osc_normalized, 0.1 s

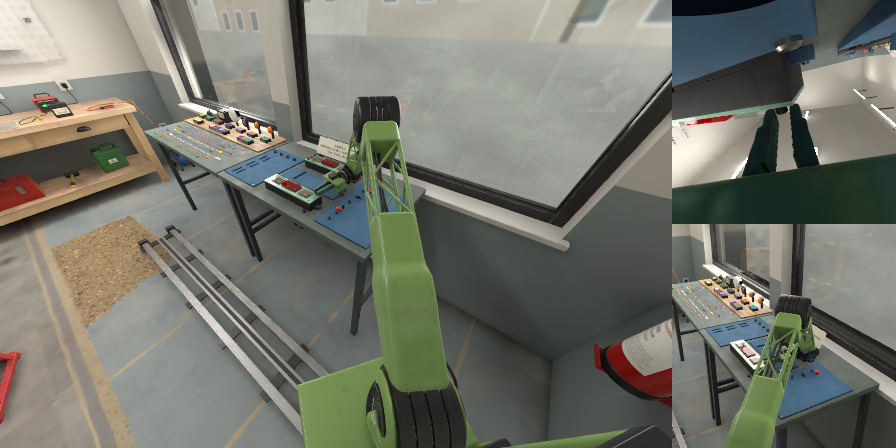R 881 25 883, -35 92 -17, -93 -36 0, 17. Base. Head -16 42. Camera 20 172 1474, 71 -20 -67, -28 -96 0

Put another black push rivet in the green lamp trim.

[0.000, 0.000, 0.029, 0.000, 0.000, 0.000, 0.68, 0.000, 0.000, 0.000, 0.000, 0.000]
